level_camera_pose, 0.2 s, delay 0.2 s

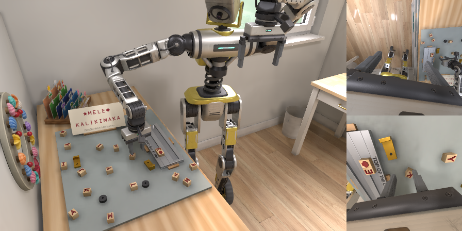R -151 693 807, -6 99 10, -83 0 -56, 41. L 276 291 767, 0 100 0, -99 0 -16, 110. Base. Camera 766, 0 54 84, 100 0 0
R462673452494599510417500444041 L569573442500600500401500484110 B500500500

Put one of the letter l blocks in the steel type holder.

R439673442491599510427500432041
